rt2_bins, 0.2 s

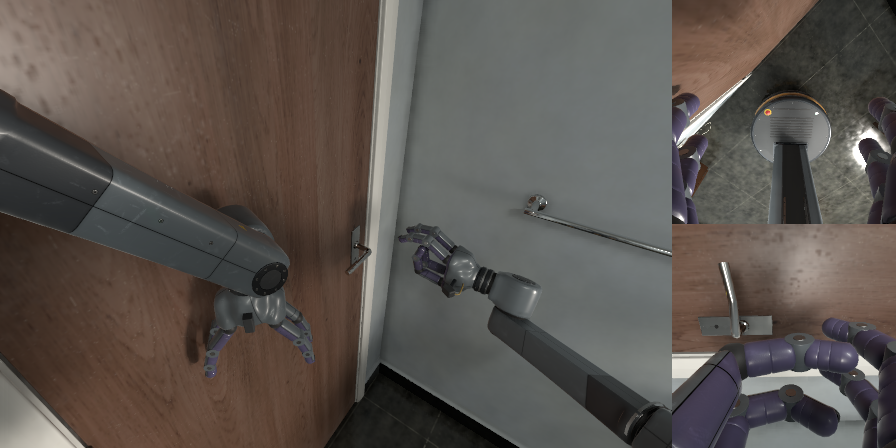R 771 -298 1105, 70 71 0, 0 1 100, 0, tips 22 35 125, 22 45 176, -22 45 176, -22 26 117. L 531 65 1099, 0 0 -100, 0 -100 0, 151, tips 22 88 176, 22 -88 176, -22 -88 176, -22 88 176. Camera 137 -14 1648, 81 -13 -57, -16 -99 0

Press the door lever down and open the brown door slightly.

0 128 128 109 128 128 128 255 128 128 128 128 128 128 128 128 128 128 128 128 128 128 109 128 128 128 0 128 128 128 128 128 128 128 128 128 128 128 128
